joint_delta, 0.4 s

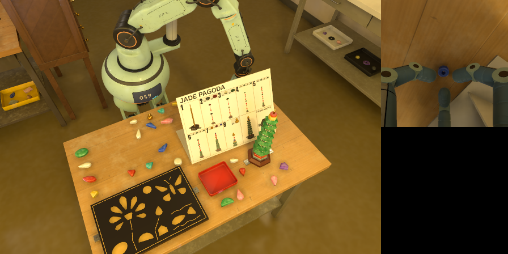R joints -55 46 107 -18 22 73, 242 398 24, 1 0 -100, 100 -3 1, 26, tips 0 -21 131, 18 11 131, -18 11 131. Torso joints 270. Base. Camera 986 -232 1029, -54 27 -79, 46 89 -2

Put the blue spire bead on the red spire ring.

R503529491483480515498t500500502i501500502m499500502 B500500500
